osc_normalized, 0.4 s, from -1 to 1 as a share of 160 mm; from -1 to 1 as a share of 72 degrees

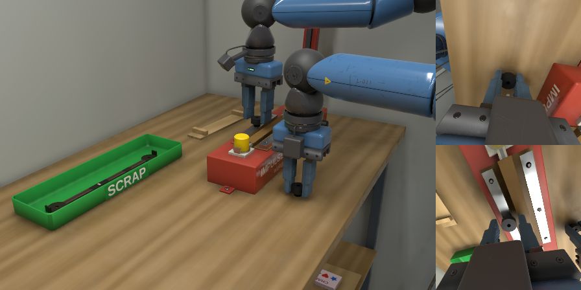R 559 49 96, 0 0 -100, -99 17 0, 37. L 402 173 18, 0 0 -100, 100 2 0, 25. Camera 122 881 428, 50 -77 -40, -84 -54 -1

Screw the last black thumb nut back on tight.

[-0.065, -0.071, 0.164, 0.001, -0.001, 0.124, -0.49, 0.001, 0.001, 0.005, 0.000, 0.000, 0.000, 1.00]
